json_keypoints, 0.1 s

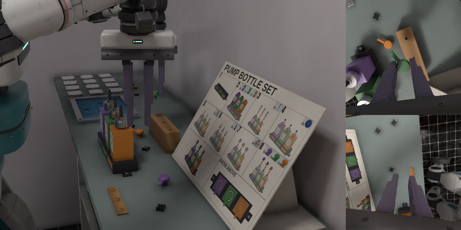R 390 -320 229, 0 0 -100, -99 14 0, 21. L 482 107 154, 1 0 -100, 100 -8 1, 27. Base. Camera 307 -1092 509, 18 93 -33, 98 -18 2
{"right": {"points": [390.2, -319.8, 349.0, 410.7, -322.8, 229.0, 369.8, -317.2, 229.0]}, "left": {"points": [481.2, 106.7, 273.6, 505.0, 105.1, 153.7, 458.6, 108.6, 153.5]}, "base": [0.0, 0.0, 0.000]}

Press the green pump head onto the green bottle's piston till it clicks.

{"right": {"points": [390.0, -320.0, 349.1, 410.6, -323.0, 229.2, 369.7, -317.4, 229.1]}, "left": {"points": [458.1, 90.2, 289.6, 476.0, 94.2, 169.7, 441.3, 86.8, 169.5]}, "base": [-0.2, 0.0, 0.000]}
